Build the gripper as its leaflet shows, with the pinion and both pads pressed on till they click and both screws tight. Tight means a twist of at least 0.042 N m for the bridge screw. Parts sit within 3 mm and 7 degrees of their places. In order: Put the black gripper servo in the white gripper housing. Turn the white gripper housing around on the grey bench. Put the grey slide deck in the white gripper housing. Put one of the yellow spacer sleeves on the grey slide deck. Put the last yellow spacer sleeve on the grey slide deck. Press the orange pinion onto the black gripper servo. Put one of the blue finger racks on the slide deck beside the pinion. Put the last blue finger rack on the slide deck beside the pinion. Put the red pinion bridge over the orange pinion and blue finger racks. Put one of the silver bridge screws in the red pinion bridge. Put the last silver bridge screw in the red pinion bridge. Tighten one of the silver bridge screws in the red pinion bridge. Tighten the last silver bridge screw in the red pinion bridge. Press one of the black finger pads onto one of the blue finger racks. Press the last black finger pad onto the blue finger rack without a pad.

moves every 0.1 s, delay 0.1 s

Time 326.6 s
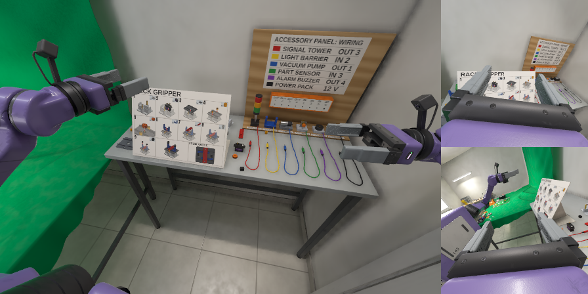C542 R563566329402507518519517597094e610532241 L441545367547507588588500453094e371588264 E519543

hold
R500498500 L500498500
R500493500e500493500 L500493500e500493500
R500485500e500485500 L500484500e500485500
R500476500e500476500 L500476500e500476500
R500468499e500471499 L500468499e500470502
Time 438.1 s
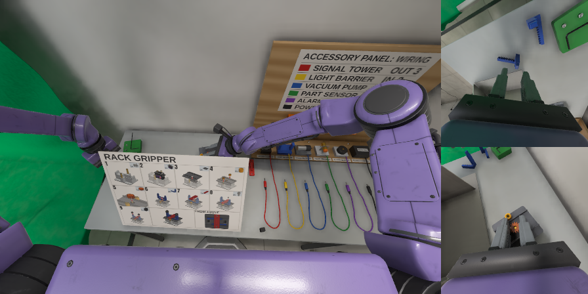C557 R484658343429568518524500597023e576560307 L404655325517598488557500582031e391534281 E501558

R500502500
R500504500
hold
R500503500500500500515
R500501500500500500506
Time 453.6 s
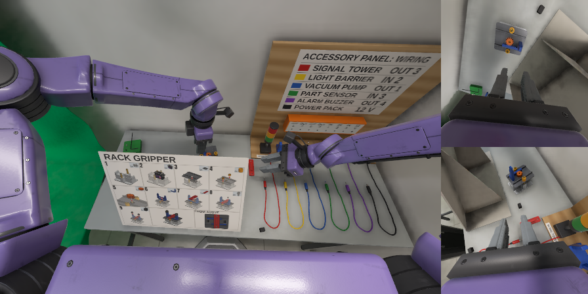C557 R535641321431570517524500597029e603531278 L479629334485599496528501404031e416543303 E501558

L443466501505478488500
L441474501506477488500
L441479501507477488500
L441481502508476489500
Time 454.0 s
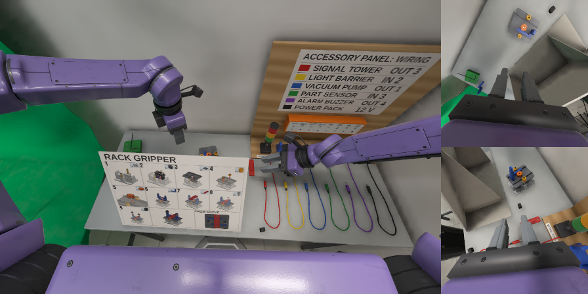C557 R536641321431571517524500597029e604531278 L462617335498600500549501413031e395541290 E501558

L440482502508476489500
L440483503509476490500
L440483503509476490500
L439485503510476491500
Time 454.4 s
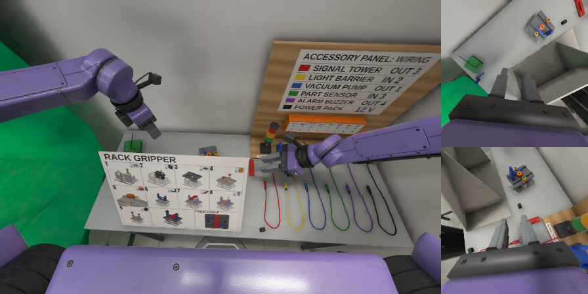C557 R536641321431571517524500597029e604531278 L444611335510599510569500428031e378548273 E501558

L439488503511477492500
L438492504511477493500
L438497504512476494500
L437504504512476494500
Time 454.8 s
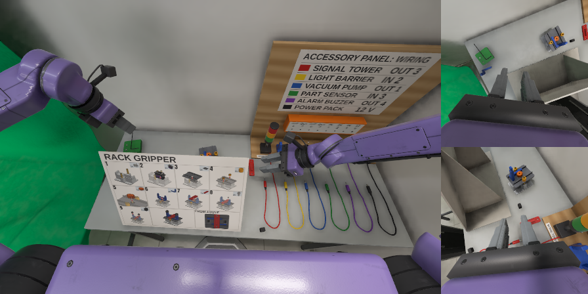C557 R536640321431571517524500597029e604531278 L426606336515596524584500446031e367562256 E501558

L437513504512476495500
L437525504513476496500
L439537503512477497500
L444550503511479498500
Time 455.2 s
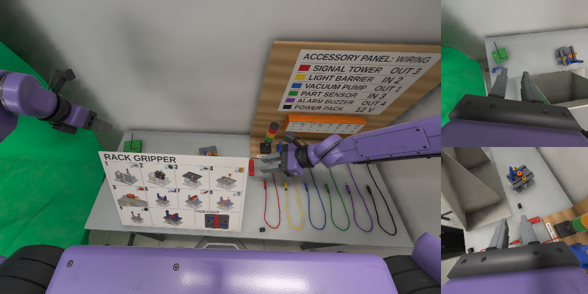C557 R536640321431571517524500597029e604531278 L407609338514591540595500469031e365581243 E501558

L452560502510482499500
L462569501508486500500
L471574500506489500500
L480575500504493500500
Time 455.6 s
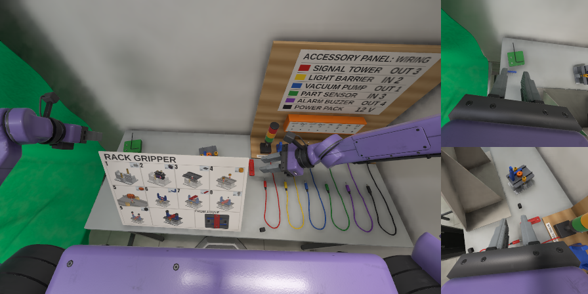C557 R536640321431571517524500597029e604531278 L392625339507585552599499488031e369596231 E501558

L486573499503495500500
L492563499502497501500e511520491
L495551498
L498535499
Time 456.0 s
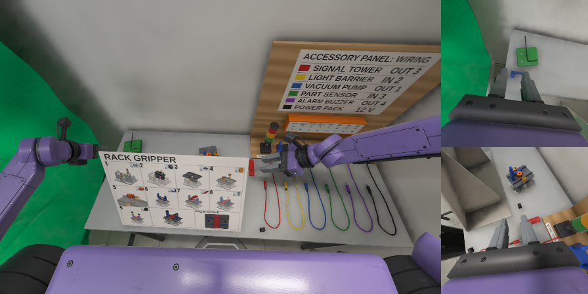C557 R536640321431571517524500597029e604531278 L386646339504583555600499494031e373603226 E501558

L499522499
hold
hold
hold
